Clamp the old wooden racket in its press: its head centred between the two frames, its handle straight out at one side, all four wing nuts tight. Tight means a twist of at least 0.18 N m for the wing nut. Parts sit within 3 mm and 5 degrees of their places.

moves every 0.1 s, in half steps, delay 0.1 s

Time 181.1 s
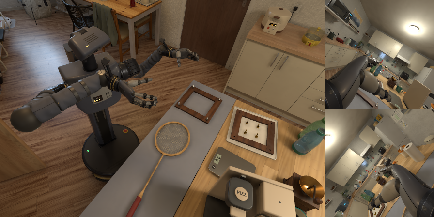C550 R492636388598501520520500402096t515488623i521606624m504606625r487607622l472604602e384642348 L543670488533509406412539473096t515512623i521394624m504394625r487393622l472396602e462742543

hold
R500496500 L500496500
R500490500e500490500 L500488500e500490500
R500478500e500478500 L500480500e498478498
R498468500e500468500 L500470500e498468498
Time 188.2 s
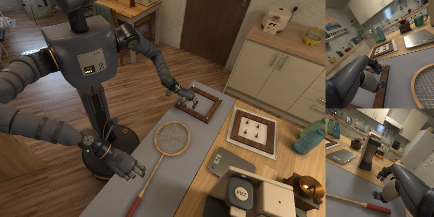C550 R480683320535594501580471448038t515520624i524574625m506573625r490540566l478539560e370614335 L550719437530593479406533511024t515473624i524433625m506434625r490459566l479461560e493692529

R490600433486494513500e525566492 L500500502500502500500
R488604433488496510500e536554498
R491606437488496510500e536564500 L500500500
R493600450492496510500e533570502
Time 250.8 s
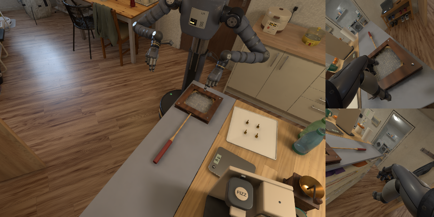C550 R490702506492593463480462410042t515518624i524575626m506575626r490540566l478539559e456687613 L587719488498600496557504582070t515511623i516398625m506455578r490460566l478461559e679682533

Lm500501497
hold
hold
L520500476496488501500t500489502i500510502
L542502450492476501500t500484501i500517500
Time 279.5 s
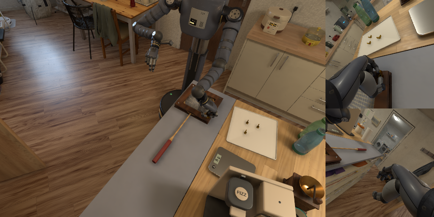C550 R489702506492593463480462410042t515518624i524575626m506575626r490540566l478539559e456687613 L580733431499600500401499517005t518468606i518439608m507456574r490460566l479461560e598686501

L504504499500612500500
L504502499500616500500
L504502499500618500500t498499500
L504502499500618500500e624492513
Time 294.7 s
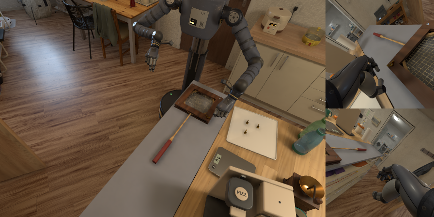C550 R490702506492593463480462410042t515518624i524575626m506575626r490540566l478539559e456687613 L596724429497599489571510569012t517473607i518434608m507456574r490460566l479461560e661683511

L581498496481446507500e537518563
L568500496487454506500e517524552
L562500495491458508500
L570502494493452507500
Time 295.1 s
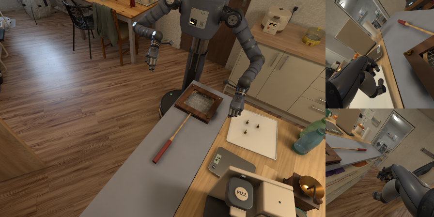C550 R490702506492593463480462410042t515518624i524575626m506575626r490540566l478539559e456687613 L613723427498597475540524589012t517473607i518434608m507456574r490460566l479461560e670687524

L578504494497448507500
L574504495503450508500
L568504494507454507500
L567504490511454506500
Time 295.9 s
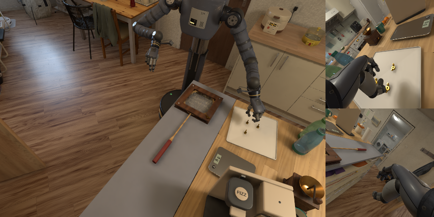C550 R490702506492593463480462410042t515518624i524575626m506575626r490540566l478539559e456687613 L647724424502599487465513593012t517473607i518434608m507456574r490460566l479461560e663695529

L579516490519448507500
L566528493513456504500
L544532496506470501500
L520520499502486500500
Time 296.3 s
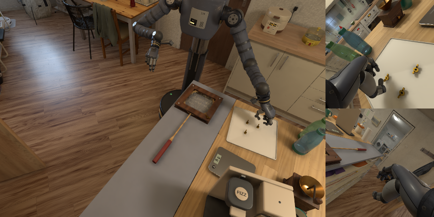C550 R490702506492593463480462410042t515518624i524575626m506575626r490540566l478539559e456687613 L663728422499600499433500575012t517473607i518434608m507456574r490460566l479461560e659694521

hold
hold
hold
hold
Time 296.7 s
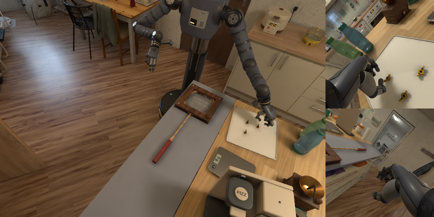C550 R490702506492593463480462410042t515518624i524575626m506575626r490540566l478539559e456687613 L664730422500600499431500572012t517473607i518434608m507456574r490460566l479461560e658694520

L498520500502496500500
L496538499502494500500
L494544499500494500500
L496544501
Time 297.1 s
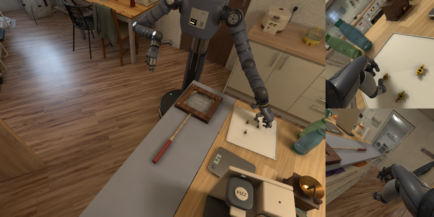C550 R490702506492593463480462410042t515518624i524575626m506575626r490540566l478539559e456687613 L663735422500600500429500570012t517473607i518434608m507456574r490460566l479461560e656694520

L498538500
L500528500
L500516500
hold
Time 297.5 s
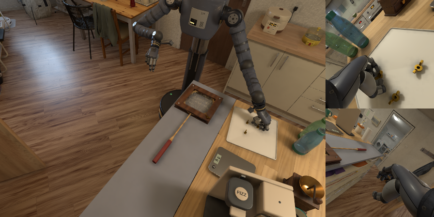C550 R490702506492593463480462410042t515518624i524575626m506575626r490540566l478539559e456687613 L663743422500600500428500570012t517473607i518434608m507456574r490460566l479461560e654696520

hold
Lt501496500i500504500
Lt501495500
Li500505500
Li500504501
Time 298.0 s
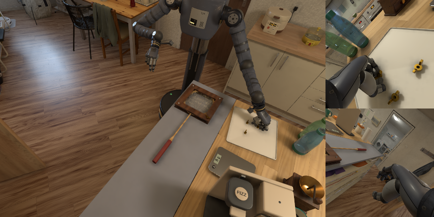C550 R490702506492593463480462410042t515518624i524575626m506575626r490540566l478539559e456687613 L663743422500600500428500570007t518469606i518438607m507456574r490460566l479461560e653696520

Lt500498500i501504501
Lt500498500i501505500
Lt500501499i500501499
Lt500498498i500502498m500500499r500500499l500500499
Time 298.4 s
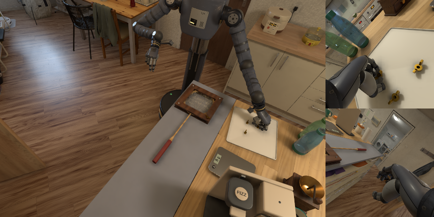C550 R490702506492593463480462410042t515518624i524575626m506575626r490540566l478539559e456687613 L663743422500600500428500569003t518467607i519442608m507456574r490460566l479461560e653696520

Lt500496498i500503498m500500497r500500497l501500497
hold
Li501505499m500500497r500500497l501500497
Lt501496498m500500497r500500497
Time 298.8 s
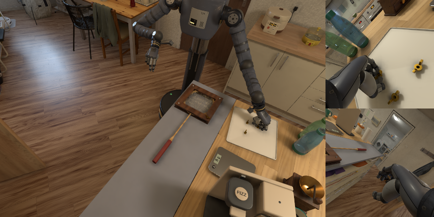C550 R490702506492593463480462410042t515518624i524575626m506575626r490540566l478539559e456687613 L663743422500600500428500570003t518467606i518441607m507456571r490460563l479461557e653696520

Lm500500497l500500498
Lt500496498m500500497r500500497l500500498e508494499
Le526482497
Lm500500497r500499497l500499498e541470493
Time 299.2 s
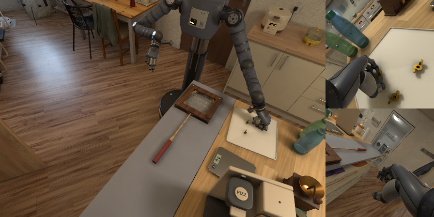C550 R490702506492593463480462410042t515518624i524575626m506575626r490540566l478539559e456687613 L663743422500600500428500569003t518467606i519442608m507456567r490460560l479461554e654696520

Le545464490
Lm500500497l500499498e543460488
Lm500499498r499499499e538458487
Le534458486
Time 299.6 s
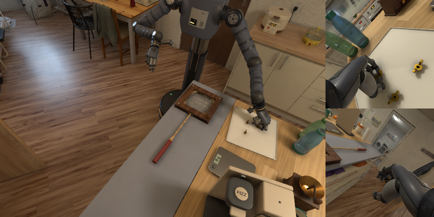C550 R490702507492593463480462410042t515518624i524575626m506575626r490540566l478539559e456687613 L663743422500600500428500570003t518467606i519442608m507456564r490459557l479459552e663688518

Le530458485
Lr500499499l500499499e526458483
Le521458482
Le517458483
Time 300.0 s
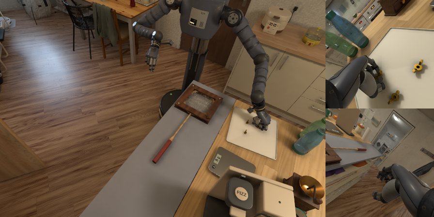C550 R490702507492593463480462410042t515518624i524575626m506575626r490540566l478539559e456687613 L663743422500600500428500569003t518467606i519442608m507455563r490458556l478459551e670679515

Le513460483
Le511462482
Le509462482
Le505466485
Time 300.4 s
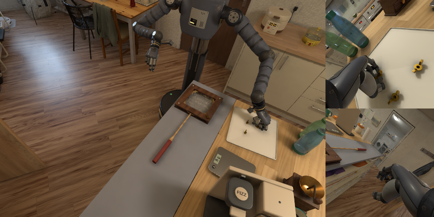C550 R490702507492593463480462410042t515518624i524575626m506575626r490540566l478539559e456687613 L663743422500600500428500569003t518467606i519442608m507455563r490458556l478458551e674670511

Le504470485
Le502472486
Le499472484
Le500472488
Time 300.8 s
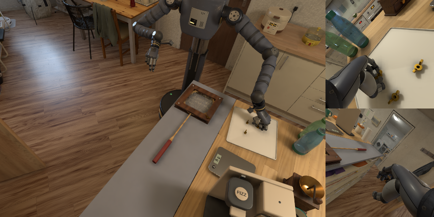C550 R490702507492593463480462410042t515518624i524575626m506575626r490540566l478539559e456687613 L663743422500600500428500569003t518467606i519442608m507455563r490458556l478458551e675662508

Le498474486
Le495478485
Le496476487
Le496478487
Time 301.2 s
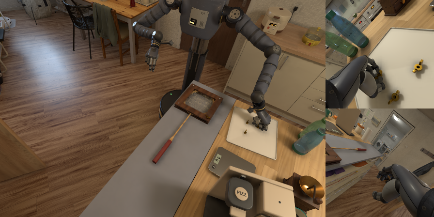C550 R490702507492593463480462410042t515518624i524575626m506575626r490540566l478539559e456687613 L663743422500600500428500570003t518467606i519442608m507455563r490458556l478458551e674657505

L502502500e493478485
Le494478487
Le491480485
Le492480487
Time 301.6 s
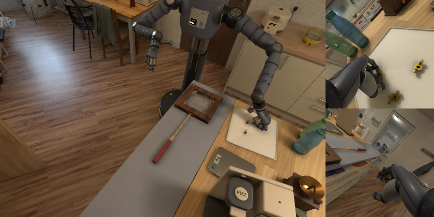C550 R490702507492593463480462410042t515518624i524575626m506575626r490540566l478539559e456687613 L663743422500600500428500570003t518467606i519442608m507455563r490458556l478458551e673651502

L500502500e489482484
L498494502e494478489
L487468504500498500500e506472501
L471440509500496500500
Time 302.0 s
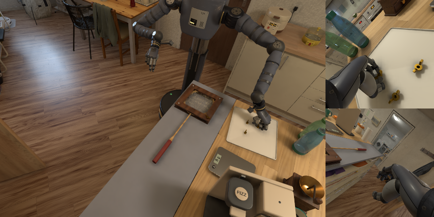C550 R490702506492593463480463410042t515518624i524575626m506575626r490540566l478539559e456687613 L662741422500600500428500569003t518466606i519442608m507455563r490458556l478458551e671647500

L450420517498496498500t501497499i501505497r500499500
L429418523494494499500
L406448529488492500500
L386480532484492501500
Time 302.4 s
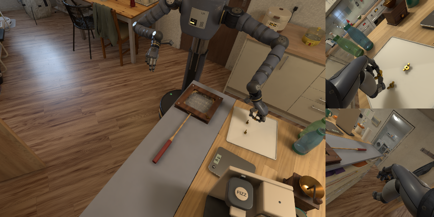C550 R490702507492593463480462410042t515518624i524575626m506575626r490540566l478539559e456687613 L650725426500600496425503566003t518467606i519442608m507455563r490457556l478458551e675641502

L378496535484490501500e455508463
L380498535486490502500e446506459
L390498533487492504500
L400498532489492506500
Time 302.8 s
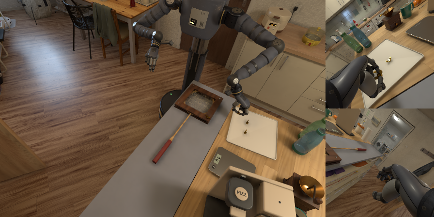C550 R490702506492593463480462410042t515518624i524575626m506575626r490540566l478539559e456687613 L624724434500599484421510560003t518467606i519442608m507455563r490457556l478458551e667642495

L408498530493492505500
L407500528495492505500
L397502528499492506500e425516468
L392500531503492506500e413514468
